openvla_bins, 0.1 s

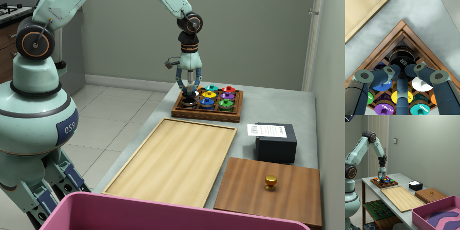R 61 -91 1600, 1 91 42, -6 -42 90, 10, tips 0 -12 146, 11 7 146, -12 7 146. Base. Camera 1484, 0 -91 -42

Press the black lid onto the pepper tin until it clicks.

128 132 130 128 128 128 0 128 128 128 128 128 128 128 128 128 128 128 128
